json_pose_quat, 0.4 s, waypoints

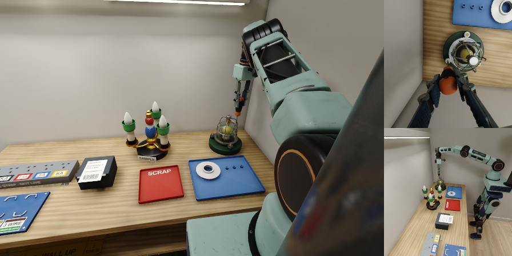R 708 -175 236, 2 0 -100, -37 93 -1, 31. Base. Camera -87 187 580, 85 -13 -51, -14 -99 2
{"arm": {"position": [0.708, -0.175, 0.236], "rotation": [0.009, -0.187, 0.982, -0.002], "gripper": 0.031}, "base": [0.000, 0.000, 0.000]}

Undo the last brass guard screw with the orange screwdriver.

{"arm": {"position": [0.708, -0.175, 0.226], "rotation": [0.007, -0.249, 0.969, -0.006], "gripper": 0.000}}
